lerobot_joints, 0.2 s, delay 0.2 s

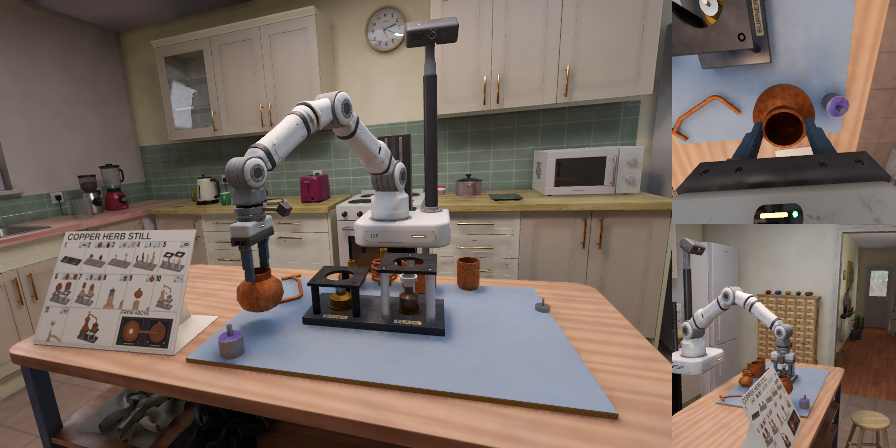R joints 18 51 68 0 60 71, 704 -212 149, 0 0 -100, 100 2 0, 59. Torso joints 583. Base. Camera 1360 196 402, -93 -30 -20, -29 95 -7
{"j1.pos": 18.2, "j2.pos": 51.5, "j3.pos": 68.1, "j4.pos": 0.1, "j5.pos": 60.2, "j6.pos": 70.8, "grip.pos": 54, "t1.pos": 583.2, "forward.pos": 0.0, "left.pos": 0.0, "turn_left.pos": 0.0}

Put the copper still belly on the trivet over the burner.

{"j1.pos": 14.3, "j2.pos": 40.3, "j3.pos": 78.4, "j4.pos": 0.0, "j5.pos": 61.1, "j6.pos": 74.7, "grip.pos": 48, "t1.pos": 583.2, "forward.pos": 0.0, "left.pos": 0.0, "turn_left.pos": 0.0}
